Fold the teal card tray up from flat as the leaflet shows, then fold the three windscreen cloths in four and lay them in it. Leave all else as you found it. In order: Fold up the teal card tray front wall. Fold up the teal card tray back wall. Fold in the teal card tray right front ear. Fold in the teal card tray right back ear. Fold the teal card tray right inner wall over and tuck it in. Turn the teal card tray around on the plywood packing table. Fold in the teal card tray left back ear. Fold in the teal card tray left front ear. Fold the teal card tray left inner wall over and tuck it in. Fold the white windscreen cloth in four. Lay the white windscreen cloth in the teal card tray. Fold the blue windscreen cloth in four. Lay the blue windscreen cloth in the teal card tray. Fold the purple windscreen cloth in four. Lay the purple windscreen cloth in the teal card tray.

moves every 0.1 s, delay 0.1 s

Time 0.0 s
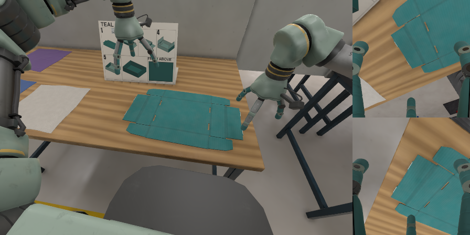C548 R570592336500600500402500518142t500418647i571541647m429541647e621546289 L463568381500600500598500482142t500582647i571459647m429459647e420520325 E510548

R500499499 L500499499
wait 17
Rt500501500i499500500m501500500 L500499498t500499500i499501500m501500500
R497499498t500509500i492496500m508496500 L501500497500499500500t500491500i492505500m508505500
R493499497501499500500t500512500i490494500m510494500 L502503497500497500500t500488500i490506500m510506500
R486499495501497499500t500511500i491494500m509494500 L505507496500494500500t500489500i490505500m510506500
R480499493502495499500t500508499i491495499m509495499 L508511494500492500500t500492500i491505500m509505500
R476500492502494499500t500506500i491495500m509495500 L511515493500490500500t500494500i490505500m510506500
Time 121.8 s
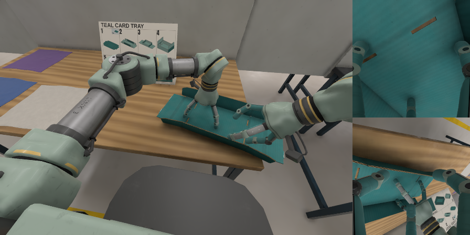C548 R545592312445579527429439534080t500452647i542524647m459524647e636548258 L528620357500600500543500590142t500582647i571459647m429459646e461556334 E510548

R489514497
R493510498 Li497506502
hold
hold
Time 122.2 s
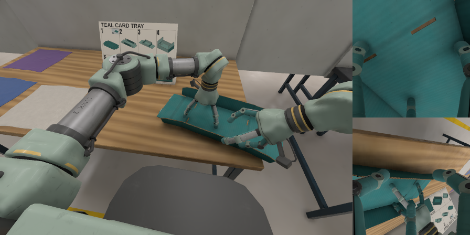C548 R542596311443577528431436533080t500452647i542524647m459524647e636551259 L528620357500600500543500590142t500582646i571458647m429459647e462556334 E510548

Li497507501
hold
Lm505504502
hold
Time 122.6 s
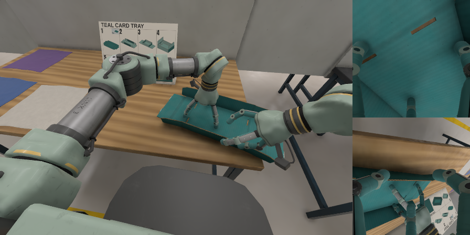C548 R542596311442577528431436533080t500452647i542524647m459524647e636551259 L528620357500600500543500590142t500582646i571458646m429459647e461556334 E510548

Lt500499501
Li497508503m505504502
R499500501
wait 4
R499502500
R499505500 Lm505504502
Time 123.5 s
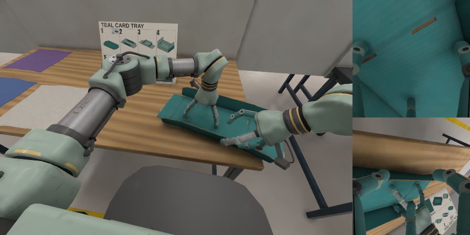C548 R542596312442577528431436533080t500452647i542524647m459524647e636551259 L528620357500600500543500590142t500582647i571459646m429459647e461556334 E510548

R499511500
R499515500
R500516500 Li496508503
R500514500
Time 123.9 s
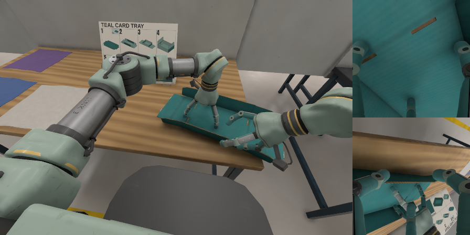C548 R542600312442577528431436533080t500452647i542524647m459524647e636553259 L528620357500600500543500590142t500582647i571459646m429459646e461556334 E510548

R502509503
R503505507
R505501512
R506499515
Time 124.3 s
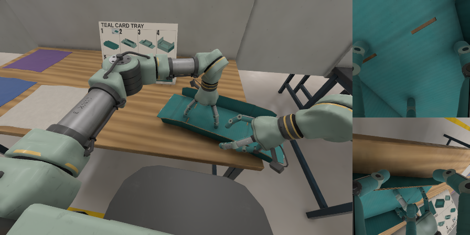C548 R543603312442577528431436533080t500452647i542524647m459524647e636554259 L528620357500600500543500590142t500582647i571459647m429459646e462556334 E510548

R507497517
R507496517 Li496509502
R507497517
R507498517e499497503
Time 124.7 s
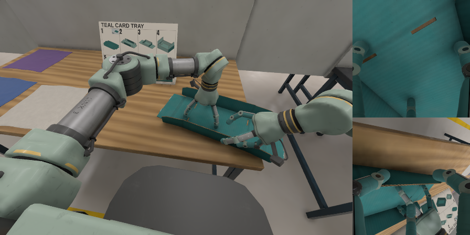C549 R547599317443577528431436534080t500452647i542524647m459524647e637551259 L529617357500600500544500590142t500582647i571459646m429459646e463553334 E510548

R507500517t500499500
R507502517
R507504516 Li496508503m505504503
R507506516
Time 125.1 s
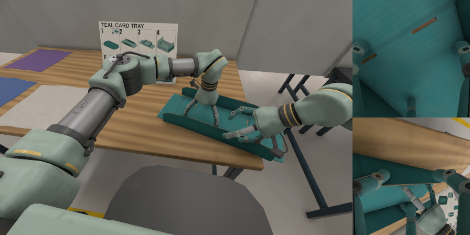C548 R548602322442577528431436533080t500452647i542524647m459524647e635554261 L528620357500600500543500590142t500582646i571459646m429460646e462556334 E510548

R506507515
R505508514
R504507511
R503506508 Lt500498501m505503502
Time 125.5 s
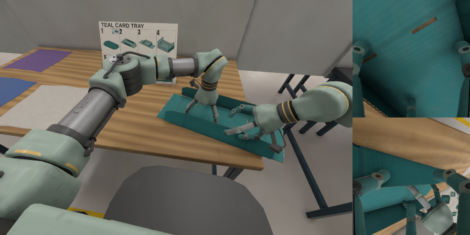C548 R550604326442577528431436534080t500452647i542524647m459524647e635555262 L528620357500600500543500590142t500583646i571459647m429460647e462556334 E510548

hold
Lm506502502
Rt500498500 Lt500497501
Rt500497500 Lm506501502
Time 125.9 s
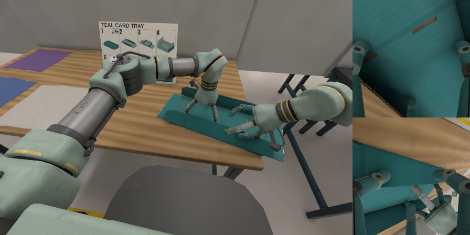C549 R552603327443577528431436534079t500454646i542524647m459524647e635552262 L529617357500600500543500590142t500583646i571460647m429460647e463553334 E510548

hold
Rt500496500 Li496507503m506501502
Lm506500502
Lt500497501
Rt500495501 L498510500i496506503
hold
Li496506502
R500501502t500495501
